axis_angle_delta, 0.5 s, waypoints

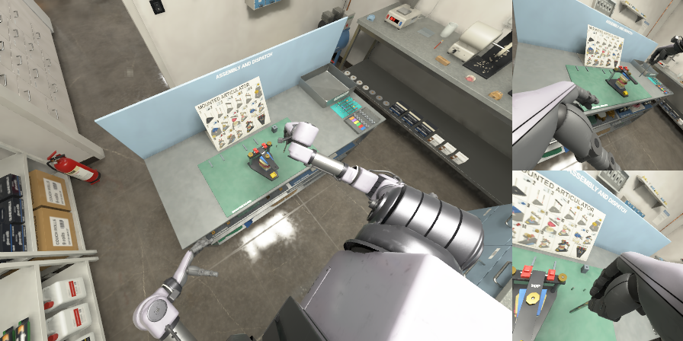R 400 -489 276, 0 -1 -100, 72 -69 1, 6, tips 15 37 124, 21 56 125, 5 60 125, -12 43 56, -28 40 51. L 298 93 244, -50 -67 -55, -86 47 21, 96, tips 15 12 123, 26 -105 124, 5 -106 125, -16 -106 122, -40 -102 103. Base. Head -48 66. Camera 200 -44 962, 27 -30 -91, -74 -67 0

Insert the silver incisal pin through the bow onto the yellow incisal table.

right position: -1.9 9.2 1.1; rotation: 0.66 0.60 0.45 0.7; gripper: 0.0; thumb: 0.2 2.0 -0.8; index: -0.1 -0.9 -0.3; middle: 0.0 -1.2 -0.6; ring: 0.0 0.0 0.0; little: 0.0 -0.1 0.0
left position: 0.0 0.0 0.0; index: 0.0 0.0 0.0; middle: 0.0 0.0 0.0
base: 0.0 0.0 0.0
